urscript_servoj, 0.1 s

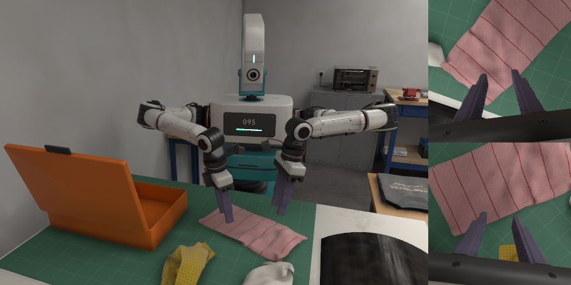R joints 106 19 -103 80 -64 81 -62, 485 -36 81, -10 16 -98, 87 49 -1, 46. L joints 112 41 -102 109 -73 77 -5, 439 123 96, 7 -17 -98, -94 -34 -1, 44. Torso joints 404. Base. Camera 1317 96 629, -92 -19 -34, -19 98 -1
servoj([1.8581, 0.3292, -1.7917, 1.3969, -1.1154, 1.4163, -1.0759]) # right
rq_move(163) # right
servoj([1.9525, 0.7196, -1.7791, 1.8977, -1.2771, 1.3480, -0.0866]) # left
rq_move(168) # left
set_torso([0.404])
set_base([0.000, 0.000, 0.0000])

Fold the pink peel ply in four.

servoj([1.8973, 0.3786, -1.8192, 1.4721, -1.1180, 1.3872, -0.9299]) # right
rq_move(164) # right
servoj([1.9239, 0.6851, -1.7617, 1.7845, -1.2533, 1.3904, -0.2918]) # left
set_torso([0.403])
set_base([0.000, 0.000, -0.0004])
